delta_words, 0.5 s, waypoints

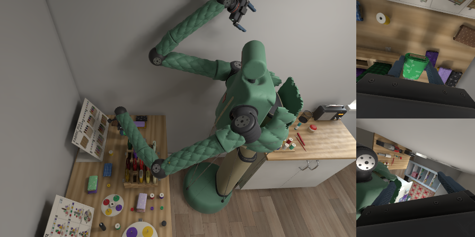R 462 497 1209, 84 52 16, 34 -74 58, 110. L -292 1321 969, -3 100 -2, -2 1 100, 55. Base. Camera 1462, 8 76 65, 99 -10 0

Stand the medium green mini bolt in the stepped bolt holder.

R near 1 tipaway 0 L right 97 up 58 near 2 tipnear 2 ccw 2 tipleft 36 close 10 B500500500
